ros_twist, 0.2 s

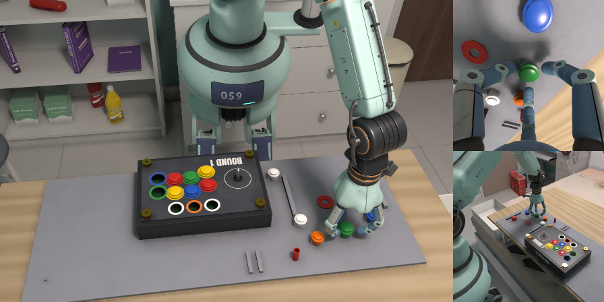R 512 197 822, 1 -1 -100, 100 3 1, 43, tips 0 -30 146, 26 15 146, -26 15 146. Base. Camera 1059 -87 1583, -71 4 -70, 5 100 1

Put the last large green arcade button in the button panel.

twist: {linear: {x: 0.000, y: 0.001, z: -0.037}, angular: {x: 0.00, y: 0.00, z: 0.00}}
gripper: {position: 0.044}
thumb: {thumb_x: 0.000, thumb_y: 0.000, thumb_z: 0.000}
index: {index_x: 0.000, index_y: 0.000, index_z: 0.000}
middle: {middle_x: 0.000, middle_y: 0.000, middle_z: 0.000}
cmd_vel: {linear: {x: 0.000, y: 0.000}, angular: {z: 0.00}}
